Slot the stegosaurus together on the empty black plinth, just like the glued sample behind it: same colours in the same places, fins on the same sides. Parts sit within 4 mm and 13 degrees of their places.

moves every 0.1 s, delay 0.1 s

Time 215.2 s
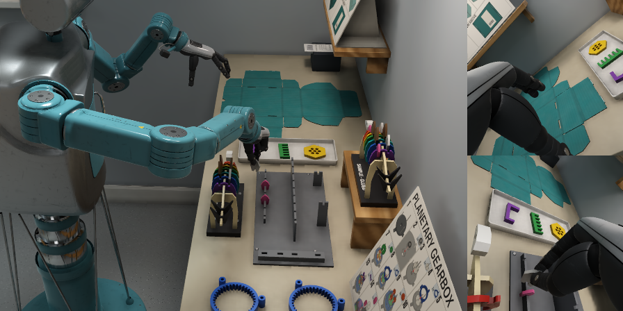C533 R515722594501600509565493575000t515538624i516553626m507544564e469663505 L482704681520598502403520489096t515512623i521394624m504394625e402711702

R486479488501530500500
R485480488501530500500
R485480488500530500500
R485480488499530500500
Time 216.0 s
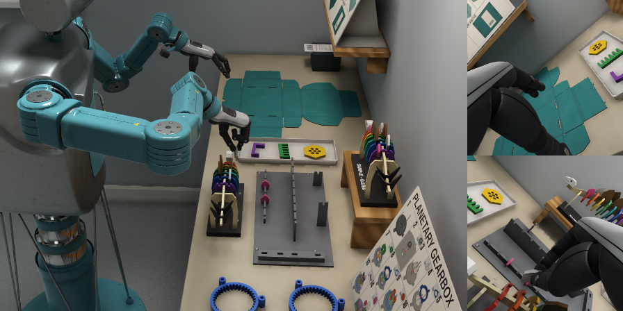C533 R502706584508599506600492495000t515538624i516553626m507545563e470657509 L482704681520598502403520489096t515512623i521394624m504394625e402711702

R493509495499508501500
R495510497
hold
hold
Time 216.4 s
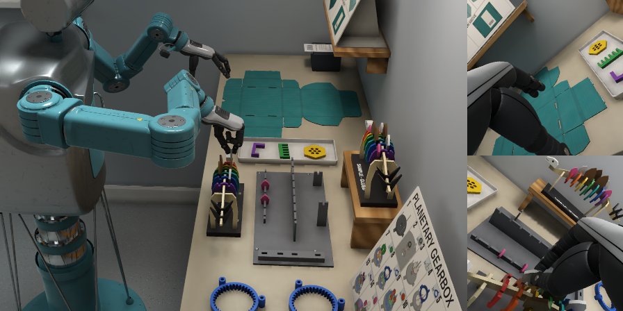C533 R500709583508600505599493488000t515538624i516553626m507545563e471657510 L482704681520598502403520489096t515512623i521394624m504394625e402711702

R500500500
hold
R500501500500501499500
R501502500501503498500
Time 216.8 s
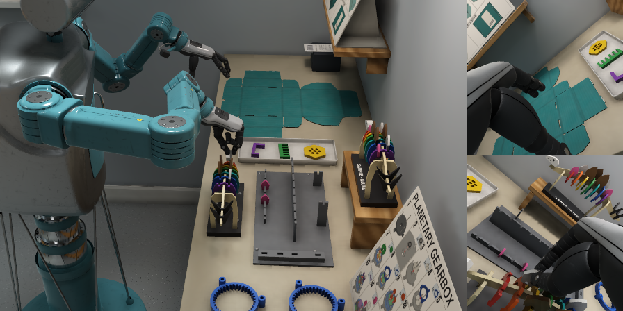C533 R500709583509600505599492487000t515538624i516553626m507545563e471657510 L482704681520598502403520489096t515512623i521394624m504394625e402711702

R501504500501504498500
R501505500501503498500
R500506500
R500506500
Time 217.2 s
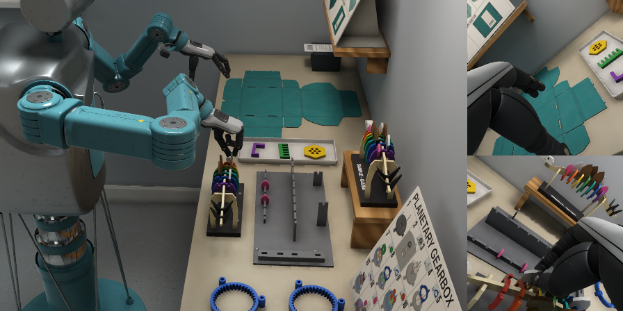C533 R500711583511599505598490484000t515538624i516553626m507545563e471659511 L482704681520598502403520489096t515512623i521394624m504394625e402711702

R500506500
R500506499
R500505500
hold
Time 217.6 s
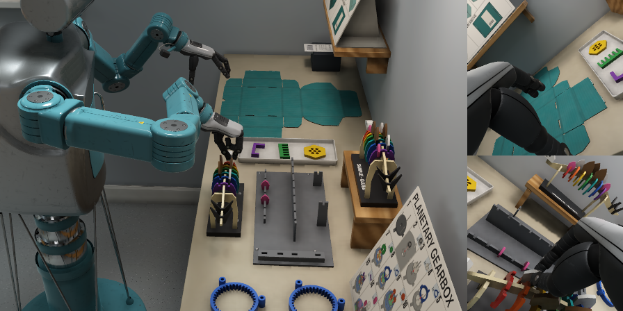C533 R501713583511599505598490484000t515538624i516553626m507545563e471660511 L482704681520598502403520489096t515512623i521394624m504394625e402711702

hold
R500500500
hold
Rt501508498i501492497
Rt501503499i501497499
Rt500499500i500501500
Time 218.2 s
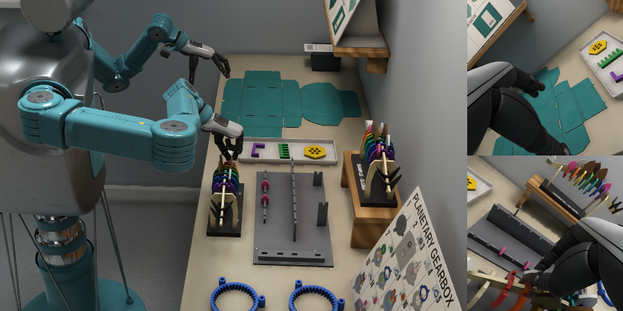C533 R501713583511599505598490484000t515538624i516553626m507545563e471660511 L482704681520598502403520489096t515512623i521394624m504394625e402711702

Rt500499500i500501500
Rt500498500i500502500
Rt500498500
Rt500497500i499503500
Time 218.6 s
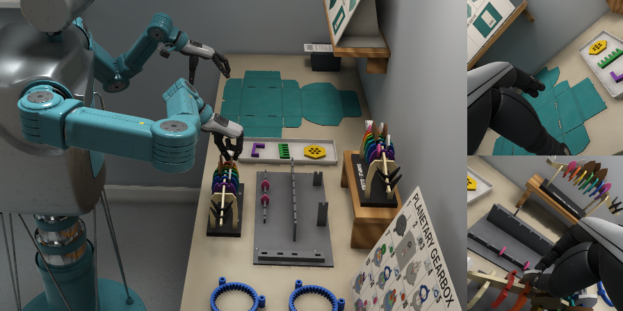C533 R501713583511599505598490484000t515536624i516555626m507545563e471660511 L482704681520598502403520489096t515512623i521394624m504394625e402711702

Ri499504500m500500502
Rt500499500i499504500m500499505
Rt500501500m500499504
R500499500t500501500m500498505
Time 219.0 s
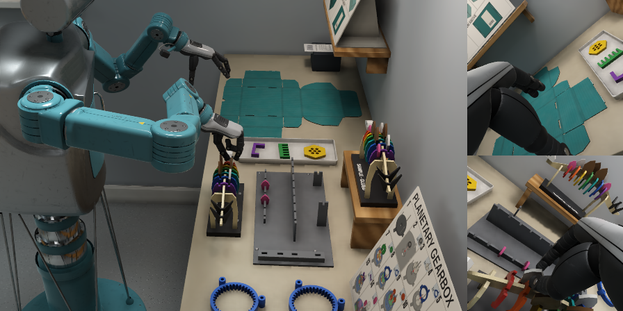C533 R501713583511599505598490484003t515533624i516559626m507544567e471660511 L482704681520598502403520489096t515512623i521394624m504394625e402711702

R500491500m500498504
R501482499500499500500t500498500i500502500m500499504
R506480498500494500500
R512484497500487500500m500501502e494487482
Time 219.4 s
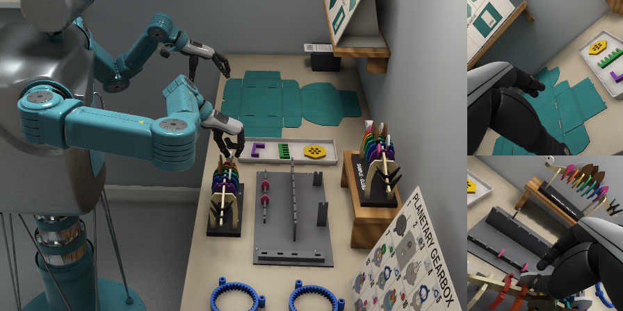C533 R501708582511599506598490485003t515533624i516560626m507542571e470658509 L482704681520598502403520489096t515512623i521394624m504394625e402711702

R513493497499479501500
R511501497499473500500m500501502
R511510497500469500500
R513514496500469500500
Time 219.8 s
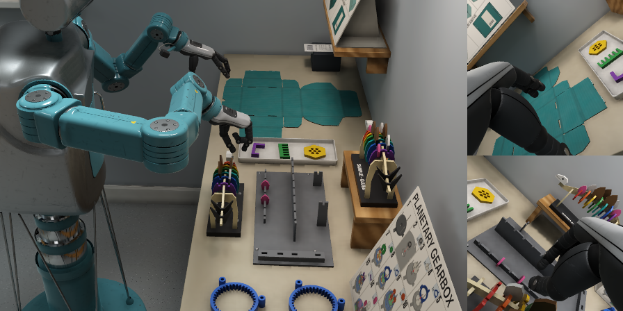C533 R506707581508599508597491524005t515532624i516561626m507543574e466657499 L482704681520598502403520489096t515512623i521394624m504394625e402711702

R514517496500469501500
R515518496500469501500e493501487
R515519496500469500500
R516518496500469500500
